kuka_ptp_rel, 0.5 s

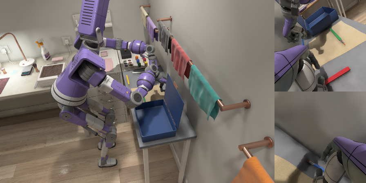R joints 75 17 -61 93 5 -94 57, 573 -74 784, 3 -26 -97, 99 -13 6, 13, tips 18 27 106, 18 66 107, 6 44 74, -10 40 66. L joints 77 44 -55 84 93 -69 -62, 512 163 772, 0 0 -100, -6 100 0, 12, tips 17 -28 107, 18 -66 108, 6 -43 74, -10 -40 66. Torso joints 379. Base. Camera 232 -1137 1757, 8 75 -65, 99 -16 -6

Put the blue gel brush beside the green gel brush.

R: PTP_REL {A1 -0.89, A2 1.06, A3 0.40, A4 -5.30, A5 -0.38, A6 6.45, A7 -0.52}
L: PTP_REL {A1 -1.43, A2 -1.29, A3 -0.21, A4 -2.89, A5 -0.37, A6 1.14, A7 -2.90}
L: GRIP(12.8)
L: SET_thumb({thumb_x 0.0, thumb_y 1.2, thumb_z 0.6})
